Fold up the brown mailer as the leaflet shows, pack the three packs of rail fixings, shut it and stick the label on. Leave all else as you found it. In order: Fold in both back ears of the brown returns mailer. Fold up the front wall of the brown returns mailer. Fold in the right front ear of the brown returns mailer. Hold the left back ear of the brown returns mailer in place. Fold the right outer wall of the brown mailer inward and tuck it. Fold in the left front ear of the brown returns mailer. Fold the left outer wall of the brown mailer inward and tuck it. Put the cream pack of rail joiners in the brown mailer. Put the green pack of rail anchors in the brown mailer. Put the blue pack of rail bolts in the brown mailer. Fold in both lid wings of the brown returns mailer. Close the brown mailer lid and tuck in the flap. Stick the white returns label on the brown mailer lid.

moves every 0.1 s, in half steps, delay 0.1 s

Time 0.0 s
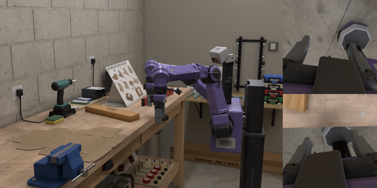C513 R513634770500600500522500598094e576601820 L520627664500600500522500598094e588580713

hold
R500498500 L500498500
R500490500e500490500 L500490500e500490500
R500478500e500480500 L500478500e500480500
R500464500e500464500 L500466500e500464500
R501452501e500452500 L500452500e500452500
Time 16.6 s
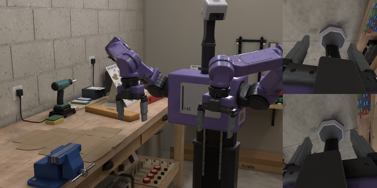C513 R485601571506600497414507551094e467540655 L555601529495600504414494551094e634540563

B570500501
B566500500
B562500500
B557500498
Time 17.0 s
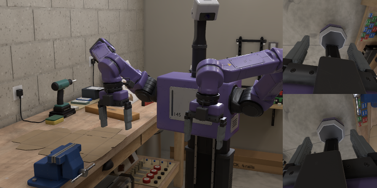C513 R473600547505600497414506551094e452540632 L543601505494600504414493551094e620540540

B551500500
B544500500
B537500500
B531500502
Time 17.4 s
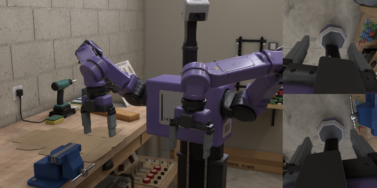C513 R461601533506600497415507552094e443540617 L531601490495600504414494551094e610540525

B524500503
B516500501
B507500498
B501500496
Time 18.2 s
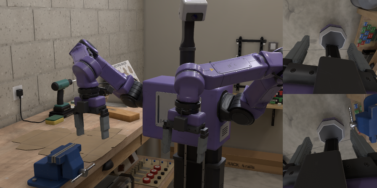C513 R456600529505600496416506554094e439540614 L524600485494600504416493554094e604540517

L494500500 B499500458
B499500450
B499500445
R500498503500502500500 B500500439
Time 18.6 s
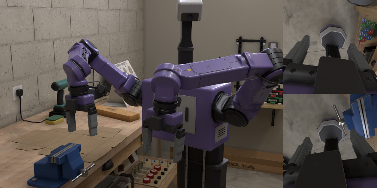C513 R445601543505600496424507564094e440540629 L507600490495600504424493565094e590540511

L499500501 B501500435
R499500501 B502500430
B502500426
L499500501 B502500420
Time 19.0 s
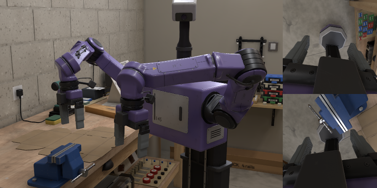C513 R432601564504600495438506578094e444540650 L483601500496600505438493578094e569540505

B500500415
B500500412
L500498503 B499500410
B500500408
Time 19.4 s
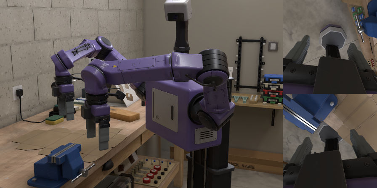C513 R423601594503600494458507591094e454540674 L457601520497600506458493591094e541540504

B499500407
B499500404
B500500407
B501500409
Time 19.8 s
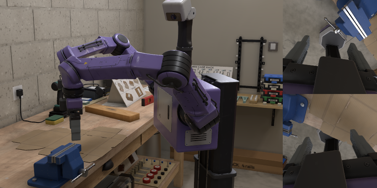C513 R421600624501600494483506598094e472541699 L435601544499600507482493598094e512539512

B500500411
B500500414
B499500419
B500500424
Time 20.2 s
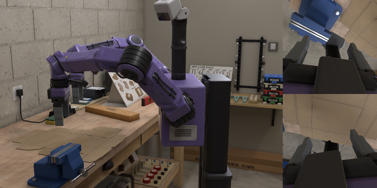C513 R426601656500600492504508600094e487540710 L423600575500600505504495600094e493540519

B499500427
B500500429
B500500436
L510494538 B501500443
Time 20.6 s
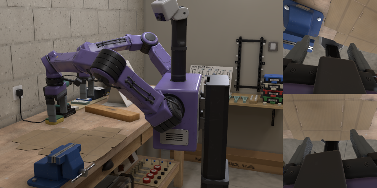C513 R435601678499600494525506597094e514541725 L414601599502600507525493597094e471539539

B500500451
B500500459
R487492451 B500500468
L482512453 B500500476
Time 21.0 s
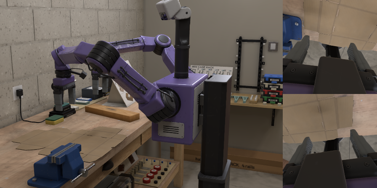C513 R446600696497600493537508593094e524540725 L416599620502600505537495593094e461540544

B500500483
R500500508 B500500490
hold
R513504524
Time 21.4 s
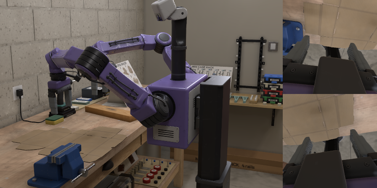C513 R447600696498600494540506591094e528540727 L414601621503600506540493591094e459540548

hold
L492504483
R492498483501498499500
hold
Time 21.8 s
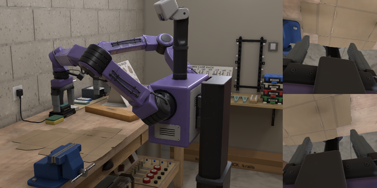C513 R447600696498600494540506591094e528540727 L414601621503600506540493591094e459540548

hold
hold
hold
hold
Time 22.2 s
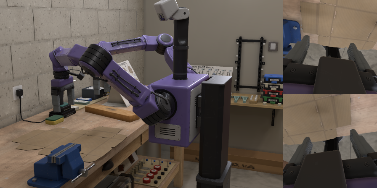C513 R447601697498600493539507592094e528540726 L415600622502600506540494592094e459540548

R486522500500500500460 L486524497500500500460
R476548510500500500460 L475548503500500500460
R460582520499498501460 L459580507500498500460
R445606524499498501482e446550506 L443606506501498499486e456546518
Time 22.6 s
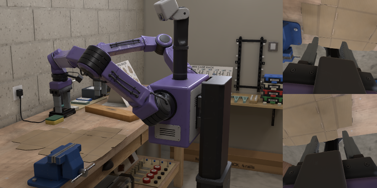C513 R445605697498600493539507592050e525542726 L412605622502600506540494592042e457542549

R436622524e438560506 L434622501e451554521
R434628524e432568503 L431630501503498500500e448562524
R434630524499498501500e432572497 L429632503503498500500
R435630525e432578494 L431632504503496500500
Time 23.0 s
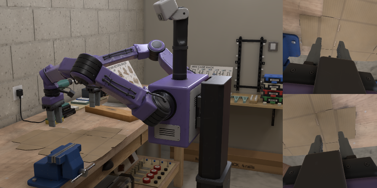C513 R435623701498600493538507592040e515551727 L402624622504600507539492592039e450550553

R435632525e435582489 L434632504
R436630524e438586486 L435632503
R451620518500498503500 L451620501
R467602513 L466602500
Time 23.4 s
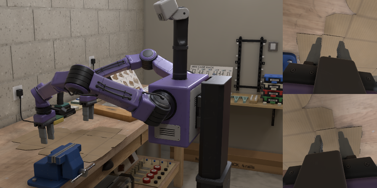C513 R425643704498600492538508592040e506564725 L392643623504600507537492592039e443561559

R484578507 L483578500
R494556503 L493556501
R499538501 L497540500501500501500
R500528500 L497526500
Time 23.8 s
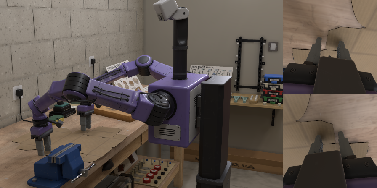C513 R424653705497600492537508593040e503569724 L390653623504600508537492592039e441566562

R499518501 L499518499
R497518500 L499520499
hold
hold
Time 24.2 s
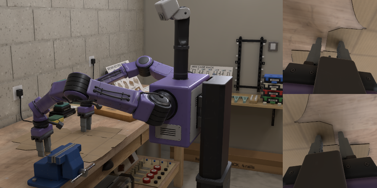C513 R424653705497600493537508593040e502570723 L390653623502600508537492592039e441566562

hold
R500510497 L501512499
R499502493 L504504501
R497500489 L506504506
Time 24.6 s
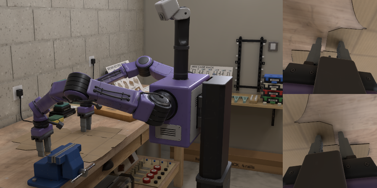C513 R424653705497600494537507593040e502570723 L390653623503600507537492592039e441566562

R496500482 L508502511
R493500479 L510502516
R493500482 L511502520
R496500496 L510502524
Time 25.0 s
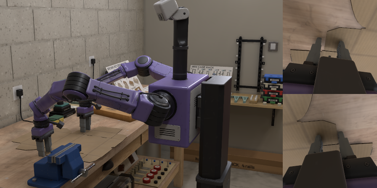C513 R423653703497600493537507593040e501569722 L391653624503600507537492592040e441565563

R500500514 L508502531
R501500538 L507502547
R504502558 L507502564e494514542
R506502571 L507502578
